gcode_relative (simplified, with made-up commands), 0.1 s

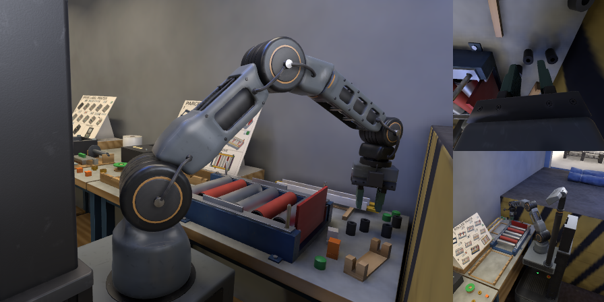R 519 -274 74, 0 1 -100, 26 -97 0, 32. Base. Camera -223 -363 299, 79 59 -17, 60 -80 6

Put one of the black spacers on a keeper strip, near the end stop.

G91 G1 X0.6 Y0.8 Z-8.8 A-0.4 B0.3 C0.0 S32.4
